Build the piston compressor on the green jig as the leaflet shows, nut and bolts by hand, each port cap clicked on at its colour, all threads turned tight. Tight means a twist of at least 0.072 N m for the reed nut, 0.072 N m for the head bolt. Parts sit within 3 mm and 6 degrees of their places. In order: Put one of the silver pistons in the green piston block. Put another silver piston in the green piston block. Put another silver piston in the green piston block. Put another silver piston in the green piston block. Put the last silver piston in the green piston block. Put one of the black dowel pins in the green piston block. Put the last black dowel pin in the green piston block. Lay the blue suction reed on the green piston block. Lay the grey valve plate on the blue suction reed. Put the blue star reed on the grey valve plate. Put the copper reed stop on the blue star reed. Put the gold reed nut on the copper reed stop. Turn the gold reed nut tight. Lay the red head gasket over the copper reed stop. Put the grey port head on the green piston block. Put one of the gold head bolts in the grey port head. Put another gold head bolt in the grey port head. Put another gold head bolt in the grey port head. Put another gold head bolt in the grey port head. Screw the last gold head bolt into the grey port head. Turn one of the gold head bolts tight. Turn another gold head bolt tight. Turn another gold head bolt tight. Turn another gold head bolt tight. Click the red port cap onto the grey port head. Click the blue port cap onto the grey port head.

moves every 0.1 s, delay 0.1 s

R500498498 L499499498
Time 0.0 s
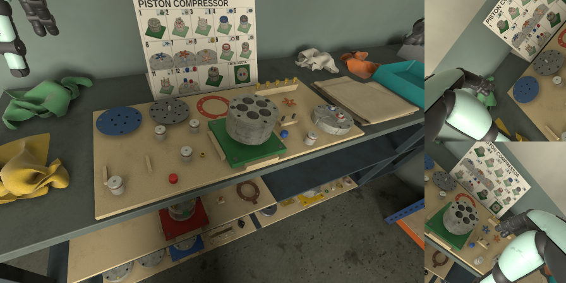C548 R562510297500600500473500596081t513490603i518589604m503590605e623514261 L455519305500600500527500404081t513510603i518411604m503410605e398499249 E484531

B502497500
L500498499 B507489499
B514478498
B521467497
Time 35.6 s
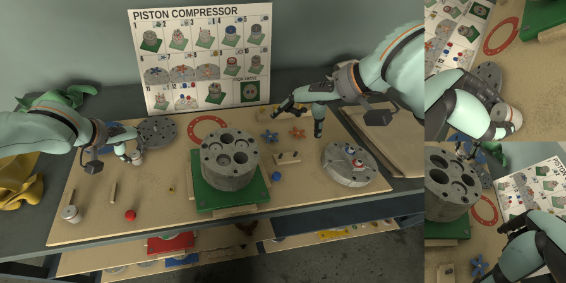C552 R546572325500600500419500559061t513490603i513589604m506536562e614565273 L452597325500600500441500419023t512480605i518445606m503445605e378534266 E499537

L513463498t503476492e507483506
L521457497t504473491i498519493m501508497e510483510
L524455497t504472490
L526453498i498520492
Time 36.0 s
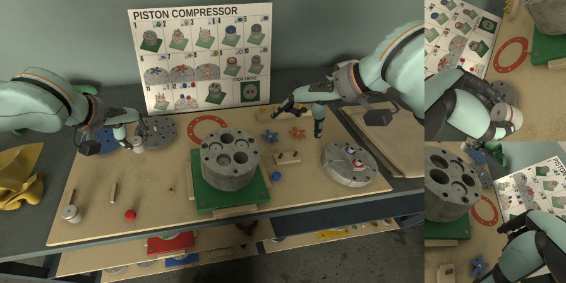C551 R546572325500600500419500559061t513490603i513589604m506536562e614565273 L458582324500600500441500419022t512480605i518445606m503446605e380528267 E499537

L529455497
L533461497
L541472497
L548484496
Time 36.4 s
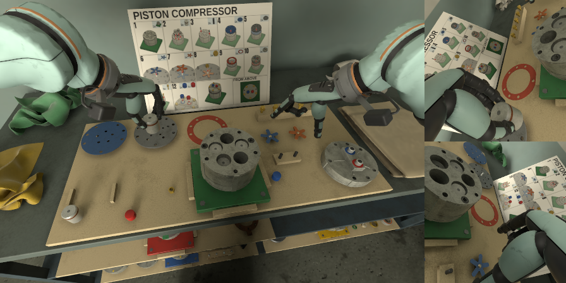C551 R546572325500600500419500559061t513490603i513589604m506536562e614565273 L472564323500600500441500419022t513480605i518445606m504446605e388520274 E499537

L551495496
L551502496
L549508495
L546511495
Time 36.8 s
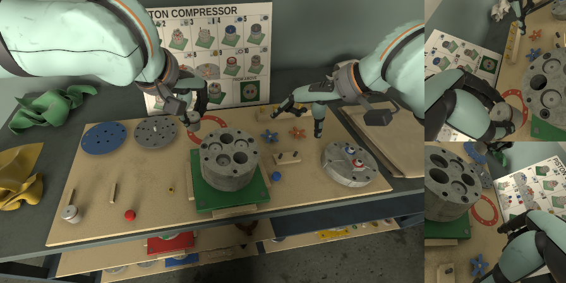C552 R546572325500600500419500559061t513490603i513589604m506536562e614565273 L494563322500600500441500419022t513480605i518445606m504446605e405516287 E499537

L537510496
L526508497
L512504498
hold
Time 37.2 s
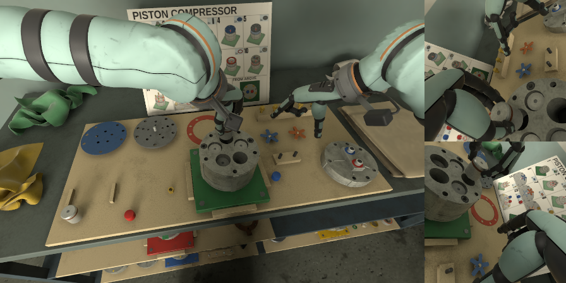C552 R546572325500600500419500559061t513490603i513589604m506536562e613565273 L509568320500600500441499419022t513480605i518445606m504446605e420517294 E499537

L499499499
hold
hold
L499501499
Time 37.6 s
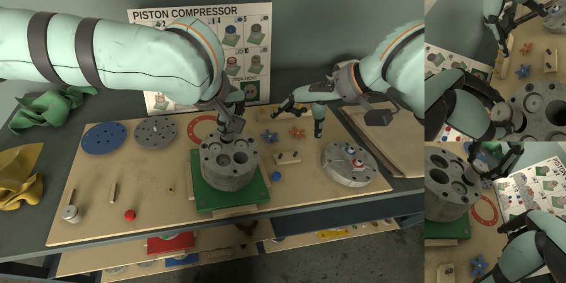C552 R546572325500600500419500559061t513490603i513589604m506536562e614565273 L509568320500600500441500419022t513480605i518445606m504446605e421517295 E499537

L498503498
L498506498
L499507499t505472490
L499504499
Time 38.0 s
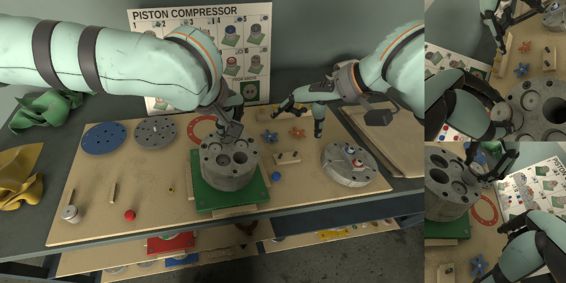C552 R546572325500600500419500559061t513490603i513589604m506536562e614565273 L509571320500600500441500419022t513480605i518445606m504446605e421519295 E499537

hold
hold
hold
hold
